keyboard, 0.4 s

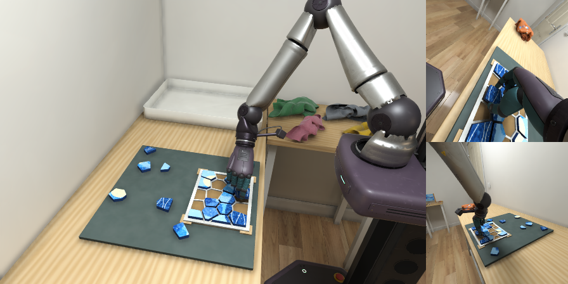R 127 612 706, 0 100 -3, -20 -3 -98, 25, tips 15 18 124, 15 73 126, 7 44 67, -10 41 60, -21 40 55. Base. Camera 659, 3 53 85, 100 -5 0

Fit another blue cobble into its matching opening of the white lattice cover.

> f3 s1 x15
